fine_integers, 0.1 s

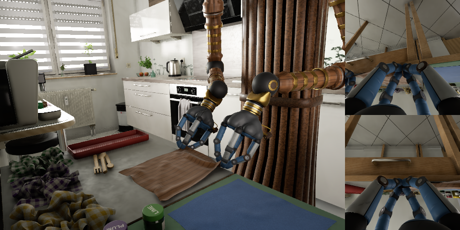R 456 -58 775, 70 -1 -71, 51 70 50, 4, tips 0 -12 177, 10 -1 176, -2 11 176, -13 2 177. L 458 152 775, 50 -17 -85, -35 86 -38, 3, tips 0 11 177, 11 -2 177, -1 -11 178, -12 3 178. Base. Camera 1007 630 1100, -58 -79 -22, -80 60 -5
45617,-5825,77531,9236,22080,3715,402,0,-1223,17692,1035,-137,17593,-151,1139,17615,-1267,204,17682,45763,15162,77488,-6155,25649,-4038,320,0,1146,17703,1074,-180,17697,-63,-1134,17754,-1151,278,17803,0,0,0

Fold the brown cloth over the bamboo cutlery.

45581,-5789,77203,9237,22076,3718,0,0,-365,17198,-222,-41,16786,-44,-222,16799,233,26,16799,45732,15208,77135,-6157,25648,-4020,0,0,334,17260,-321,31,16846,1,402,16820,462,23,16817,20,11,-4
